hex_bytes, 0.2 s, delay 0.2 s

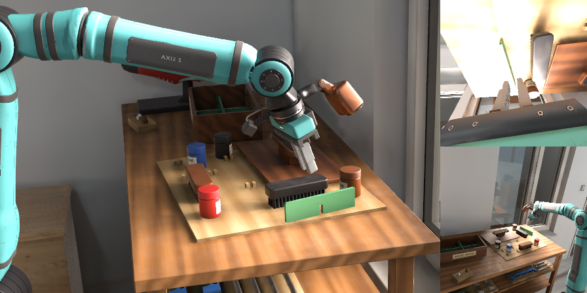R 147 549 1427, 30 94 13, -38 -1 92, 16. Base. Camera 1472, -2 33 94, 100 7 0

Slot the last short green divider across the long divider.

8048067FC800800800DA8800800800
